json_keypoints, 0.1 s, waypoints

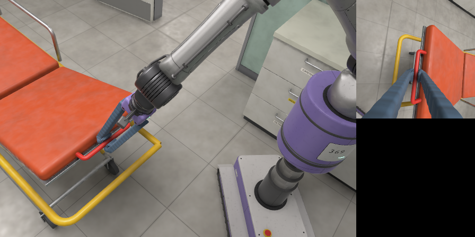R 115 -876 989, -23 -38 -90, -64 -64 43, 11. Camera 717 -763 1871, -62 12 -78, 8 99 9
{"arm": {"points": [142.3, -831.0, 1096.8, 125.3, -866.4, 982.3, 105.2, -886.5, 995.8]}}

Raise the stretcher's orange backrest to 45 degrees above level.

{"arm": {"points": [125.4, -844.1, 1155.2, 104.5, -886.3, 1044.3, 91.9, -899.2, 1053.4]}}
